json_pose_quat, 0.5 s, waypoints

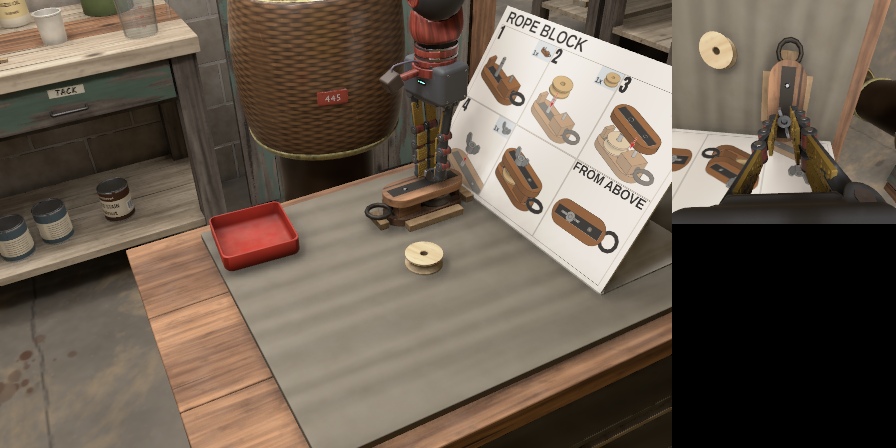R 492 122 89, 1 0 -100, -91 -42 -1, 20. Camera 1369 -144 621, -81 9 -57, 16 99 -7
{"arm": {"position": [0.492, 0.122, 0.089], "rotation": [0.003, -0.842, 0.540, -0.004], "gripper": 0.020}}

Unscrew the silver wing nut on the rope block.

{"arm": {"position": [0.490, 0.122, 0.089], "rotation": [-0.001, -1.000, 0.020, -0.003], "gripper": 0.000}}
